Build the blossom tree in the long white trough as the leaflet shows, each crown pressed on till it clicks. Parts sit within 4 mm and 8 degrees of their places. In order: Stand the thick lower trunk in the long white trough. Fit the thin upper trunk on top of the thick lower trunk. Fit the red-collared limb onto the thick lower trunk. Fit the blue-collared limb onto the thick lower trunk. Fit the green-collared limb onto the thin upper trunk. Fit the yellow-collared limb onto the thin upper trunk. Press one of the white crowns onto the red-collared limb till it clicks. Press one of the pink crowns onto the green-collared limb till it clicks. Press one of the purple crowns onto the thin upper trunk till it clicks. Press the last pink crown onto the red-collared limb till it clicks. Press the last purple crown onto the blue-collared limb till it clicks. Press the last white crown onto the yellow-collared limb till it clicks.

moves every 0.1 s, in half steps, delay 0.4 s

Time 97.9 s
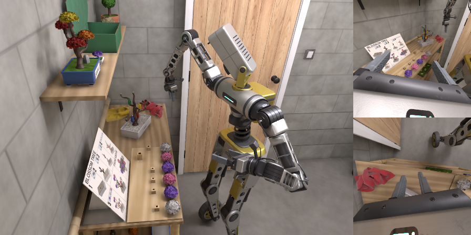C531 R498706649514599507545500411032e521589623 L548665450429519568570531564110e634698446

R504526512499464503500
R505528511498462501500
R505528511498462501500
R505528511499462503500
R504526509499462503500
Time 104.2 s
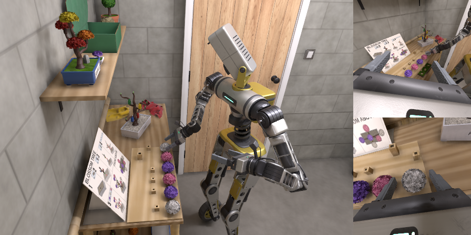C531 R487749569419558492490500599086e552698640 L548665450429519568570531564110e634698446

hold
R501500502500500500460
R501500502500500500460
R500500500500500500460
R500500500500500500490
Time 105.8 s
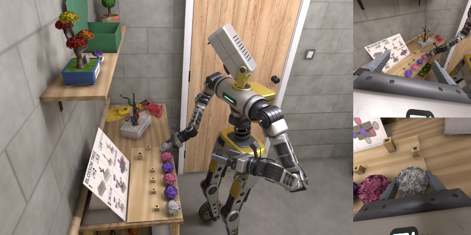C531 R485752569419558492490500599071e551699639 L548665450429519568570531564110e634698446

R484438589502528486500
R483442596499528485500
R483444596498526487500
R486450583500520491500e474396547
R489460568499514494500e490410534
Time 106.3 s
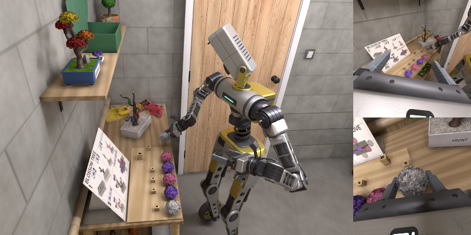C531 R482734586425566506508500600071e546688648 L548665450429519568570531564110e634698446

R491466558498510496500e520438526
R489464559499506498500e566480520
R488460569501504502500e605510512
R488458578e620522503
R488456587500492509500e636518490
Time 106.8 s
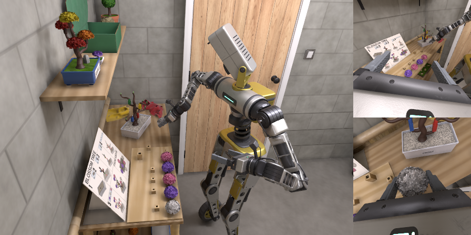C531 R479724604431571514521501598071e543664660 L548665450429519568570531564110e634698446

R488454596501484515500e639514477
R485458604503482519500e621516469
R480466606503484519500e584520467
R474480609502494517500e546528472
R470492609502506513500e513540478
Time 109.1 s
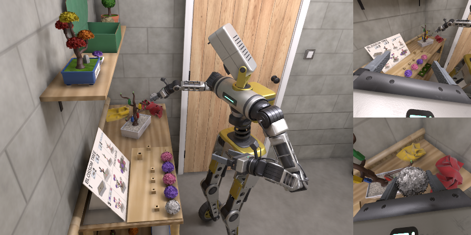C531 R456711668421558522529503596071e571678655 L548665450429519568570531564110e634698446

R469514509
R488516504
R498510501
R500510500
R500510500
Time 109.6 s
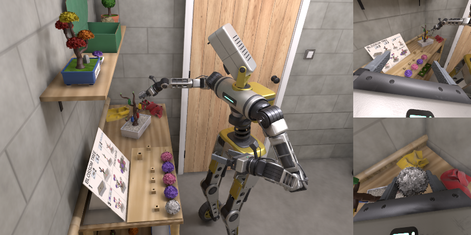C531 R439712673421558522529502596071e553675657 L548665450429519568570531564110e634698446

R500510500
R502510499
R502512499
R500510500
R500506500
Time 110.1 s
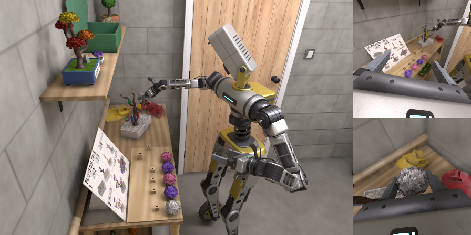C531 R438715674421557522529502596071e553676657 L548665450429519568570531564110e634698446

hold
hold
hold
R501508502496500500500
R501518506491500500500
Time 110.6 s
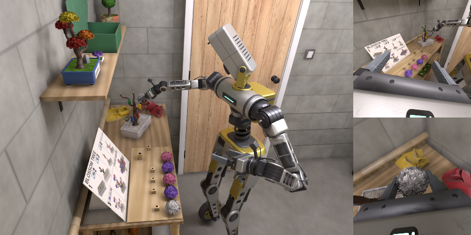C531 R438717673421557522529503596071e553676656 L548665450429519568570531564110e634698446

R501522506491500500500
R503522505491500500500
R502524504490500498500
R502526504490500498500
R503530501492500497500e490482507
R503536501491500496500e487476509
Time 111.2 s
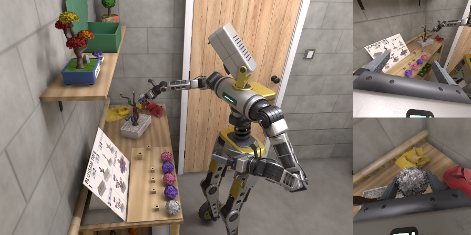C531 R438719675421558519529508595071e552675657 L548665450429519568570531564110e634698446

R504542498490498494500
R504544498490500494500
R505542497
R504540496495500494500
R506538495
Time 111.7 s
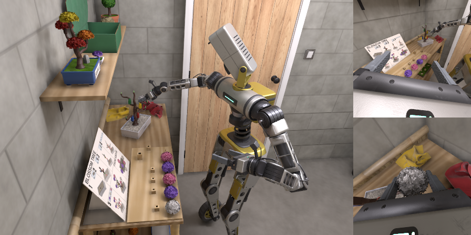C531 R438722676420558514528516595071e550670659 L549665450429519568570531564110e634698446

hold
R505534493498500492500
R504522491504498494500
R504508489509500496500
R503498487513500496500
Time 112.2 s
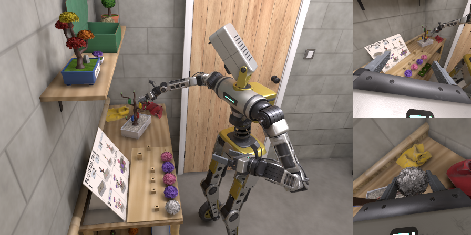C531 R438723677420558513528519594071e549669659 L549665450429519568570531564110e634698447

R502490486513498496500
R500486487516498496500
R499482485514498497500
R499488489511500499500
R498496496504500500511
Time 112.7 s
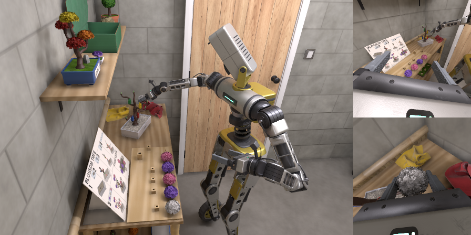C531 R438720676421558518529511595071e552672658 L549665450429519568570531564110e634698446

R499500498
R502498499
R517486494
R537474488
R552464483
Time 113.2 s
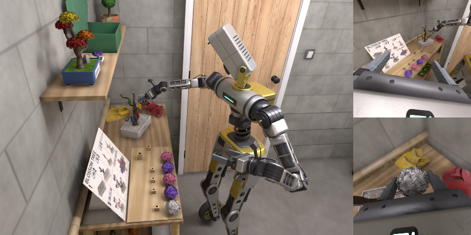C531 R438717673421558522529503596082e552674657 L548665450429519568570531564110e634698446

R556462474500496500500
R552474447500490500500
R545490421500484500500e549510491
R539502404500480500500e541514488
R536508397502478499500e532512488
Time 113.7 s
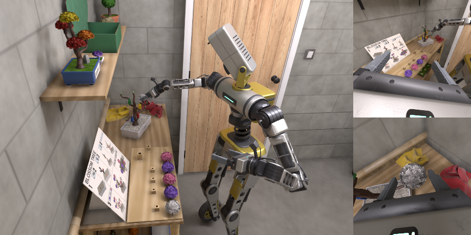C531 R446711670421557522529503596082e563674658 L548665450429519568570531564110e634698446

R535512395502476499500e528510488
R535514395500476500500
R535518395500478500500
R535520395500478500500
R533522396500476500500e513518487
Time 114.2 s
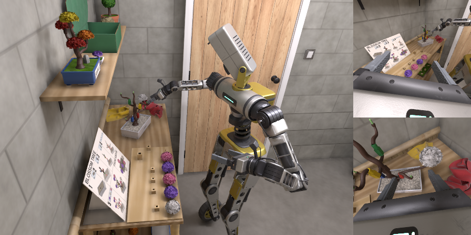C531 R458710648419557509513502599082e574676655 L548665450429519568570531564110e634698446

R536524397499476498505e512522483
R536524397500478500500
R536526397500478500500
R536528397500478500500
R537528399500476500500e500530478
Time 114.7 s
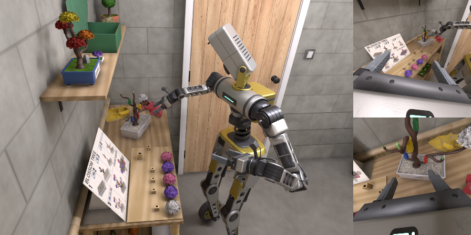C531 R467715620419557492492501600082e579681651 L548665450429519568570531564110e634698446

R537530399500476500500e500534473
R535532400500478500500e494532474
R535532400500478500500e481524485
R536536402499478498500
R537538403500478500500e477528480
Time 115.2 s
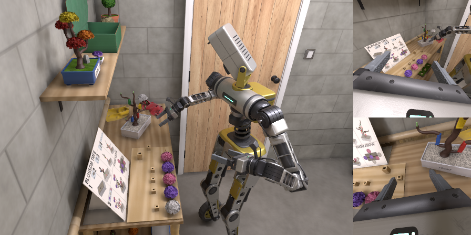C531 R477722592422557476471501596087e580690645 L548665450429519568570531564110e634698446

R537538403500478500500e475530477
R536540406500478500500
R533540414500480500500
R525530434499486498500e483524475
R516518456499490498500e476512492
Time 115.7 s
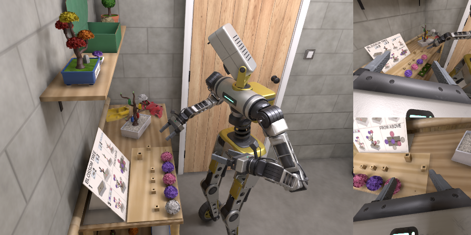C531 R488732563428557460451500587087e575698639 L548665450429519568570531564110e634698446

R509510478e480502501
R504504494500498500500e492498502
Re499498503
hold
hold
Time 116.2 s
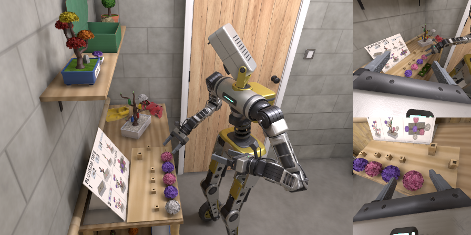C531 R493739548434558452442500581087e571703633 L548665450429519568570531564110e634698446

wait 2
R491522496
R484542490
R480550488
R482548487
R485544488
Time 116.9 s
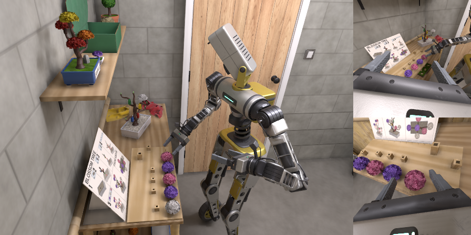C531 R493740547434557452441500581087e570703633 L548665450429519568570531564110e634698446

R487534491
R491520496e500508487
hold
hold
hold
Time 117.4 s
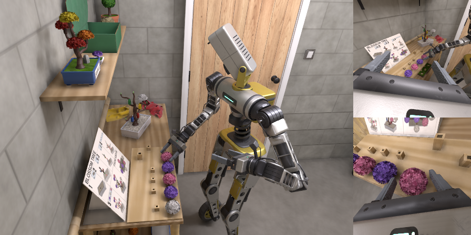C531 R488752544434557452441500581087e567708627 L548665450429519568570531564110e634698446

R501500502500500500460
R500500500500500500460
R500500500500500500460
R500500500500500500490
R500500500500500500490
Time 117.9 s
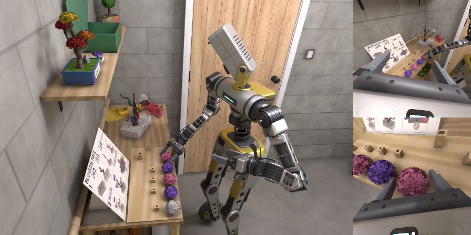C531 R488754544434557452441500581084e568708626 L548665450429519568570531564110e634698446

R500500500500500500490
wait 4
R500478500
R497456504
R482442518500510500500
R463438534500520500500
R446436552500528500500e495504494
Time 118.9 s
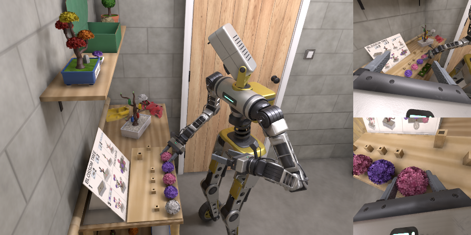C531 R488751544434557452441500581071e567708627 L548665450429519568570531564110e634698446

R432438565502536499500
R428442570502540499500
R426442571500540500500
R429442572500540500500e467514474
R430442571502540499500e460516469
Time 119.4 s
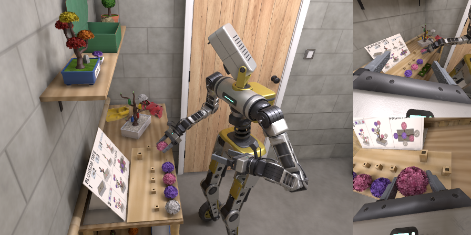C531 R477736554426558466458500591071e565707628 L548665450429519568570531564110e634698446

R430442571502540499500e450514467
R429442572500540500500e439510468
R431442573500540500500e433504469
R433440572502538499500e426498468
R433440572502538499500e421490468
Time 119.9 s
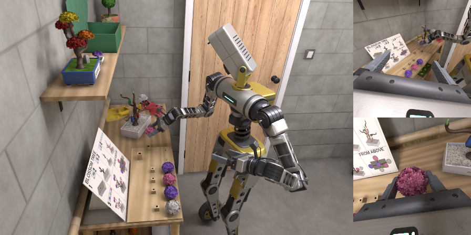C531 R458720573419559495494500600071e554711621 L548665450429519568570531564110e634698446

R433442572502540499500e418484470
R433442572500540500500e417476472
R435440571501540502500e416468475
R435440571500538500500e416460475
R436440568502538499500
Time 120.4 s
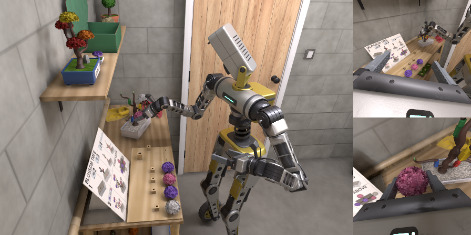C531 R439705593423559524530499595071e534709613 L548665450429519568570531564110e634698446

R437442567500538500500
R442446563500536500500
R455458549500526500500
R470472533501518502500
R486486516
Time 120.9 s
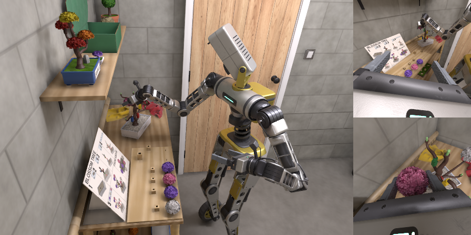C531 R420687613439560552565499576071e511698606 L548665450429519568570531564110e634698446

hold
R499500498
hold
hold
hold
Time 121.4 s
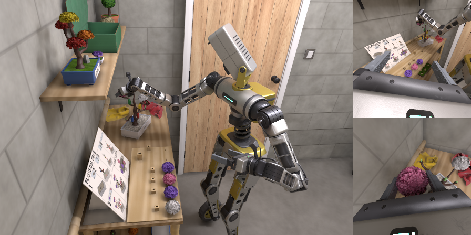C531 R415682619445559559573499569071e503689604 L548665450429519568570531564110e634698446

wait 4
R499500498
hold
hold
hold
R494498519
R486498538
R477496561
R471492575
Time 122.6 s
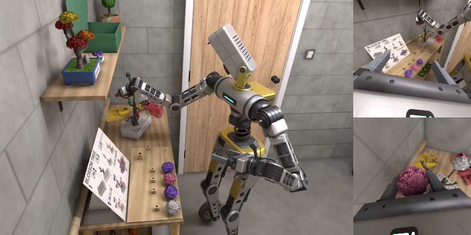C531 R415682619445559559573499569071e503689604 L548665450429519568570531564110e634698446

R470494578500500500500
R474500569e491478518
R483508547
R492514524
R496514511
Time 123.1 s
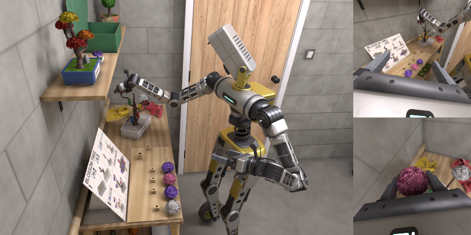C531 R409681635445560559573499568071e501684611 L548665450429519568570531564110e634698446

R499510503
R500510500
R500510500
R500510500
R502510499
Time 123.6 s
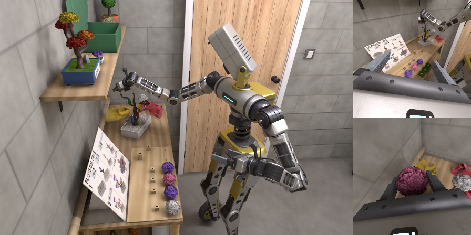C531 R406684642445559559573499569071e501683612 L548665450429519568570531564110e634698446

R502510499
R500510500
hold
hold
hold
